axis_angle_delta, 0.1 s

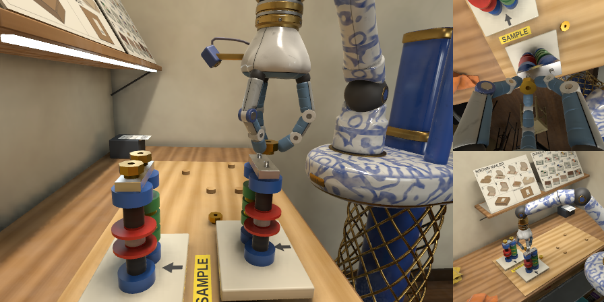R 521 269 221, 0 0 -100, -90 -45 0, 24, tips 0 -21 145, 18 10 145, -17 9 145. Base. Camera 713 600 300, -35 -91 -25, -94 35 4

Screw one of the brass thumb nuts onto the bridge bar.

position: 0.0 0.0 -1.0; gripper: 0.9; thumb: 0.0 0.7 -0.3; index: -0.9 -0.5 -0.4; middle: 0.7 -0.5 -0.4
base: 0.0 0.0 0.0
